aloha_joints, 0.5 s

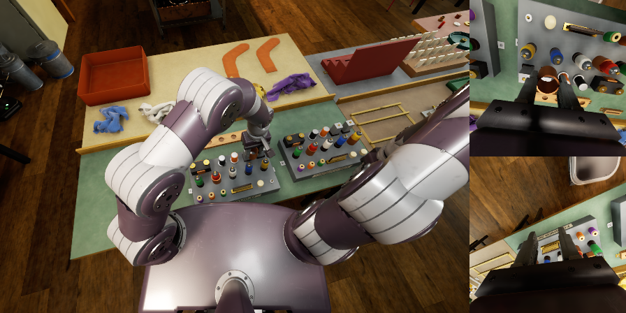R joints 51 12 34 106 0 28 -52, 269 -451 231, 1 -1 -100, -1 100 -1, 41. L joints -39 30 32 84 -1 35 56, 385 -75 189, 0 1 -100, -27 96 1, 39. Torso joints 809. Base. Head 0 62. Camera 6 -3 866, 47 0 -88, 0 -100 0
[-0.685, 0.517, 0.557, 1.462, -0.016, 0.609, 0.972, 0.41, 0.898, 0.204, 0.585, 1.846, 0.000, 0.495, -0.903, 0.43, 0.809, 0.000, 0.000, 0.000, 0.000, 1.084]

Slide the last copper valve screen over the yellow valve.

[-0.796, 0.609, 0.491, 1.341, -0.002, 0.700, 1.072, 0.30, 0.897, 0.203, 0.585, 1.848, 0.001, 0.495, -0.903, 0.43, 0.809, 0.000, 0.000, 0.000, -0.002, 1.084]
